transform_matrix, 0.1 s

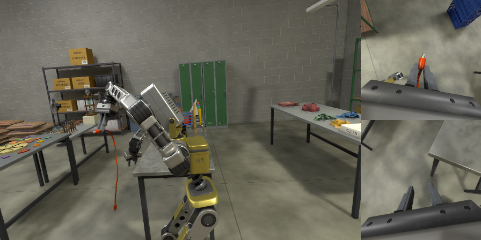R 363 -322 903, 25 -43 -86, -87 -50 0, 36. L 405 112 1278, 32 38 -87, 77 -64 0, 15. Base. Camera 89 1115 1500, -7 -98 -21, -99 8 -7
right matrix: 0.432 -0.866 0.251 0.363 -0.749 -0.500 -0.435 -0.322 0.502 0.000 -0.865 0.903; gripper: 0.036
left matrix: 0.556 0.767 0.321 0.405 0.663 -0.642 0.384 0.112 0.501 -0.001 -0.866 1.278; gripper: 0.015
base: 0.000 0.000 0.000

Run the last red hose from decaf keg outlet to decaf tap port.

left matrix: 0.556 0.767 0.320 0.405 0.664 -0.642 0.384 0.112 0.500 -0.001 -0.866 1.278; gripper: 0.000
base: 0.010 0.000 -0.009
